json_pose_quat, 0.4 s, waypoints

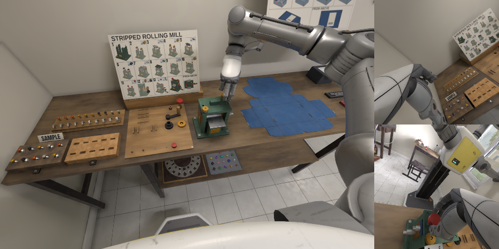R 572 -255 201, -4 0 -100, -89 46 3, 26, tips 15 29 134, 26 72 136, 7 72 135, -11 47 60. L 435 517 445, 0 0 -100, -100 0 0, 104, tips 9 10 133, 25 -112 135, 6 -113 135, -11 -113 131. Base. Head -9 51. Camera 130 -11 599, 61 -10 -78, -16 -99 0
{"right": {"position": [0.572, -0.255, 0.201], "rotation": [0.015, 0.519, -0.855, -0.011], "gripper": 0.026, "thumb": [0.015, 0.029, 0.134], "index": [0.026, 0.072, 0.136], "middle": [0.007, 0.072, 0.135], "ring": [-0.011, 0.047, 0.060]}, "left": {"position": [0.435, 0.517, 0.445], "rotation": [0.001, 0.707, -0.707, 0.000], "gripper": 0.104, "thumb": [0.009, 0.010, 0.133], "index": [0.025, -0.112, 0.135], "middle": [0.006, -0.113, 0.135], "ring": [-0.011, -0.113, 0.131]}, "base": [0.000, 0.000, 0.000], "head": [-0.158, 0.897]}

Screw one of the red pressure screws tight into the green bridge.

{"right": {"rotation": [0.004, 0.481, -0.877, -0.002], "gripper": 0.011, "thumb": [0.016, 0.050, 0.128], "index": [0.024, 0.061, 0.133], "middle": [0.006, 0.061, 0.131]}}
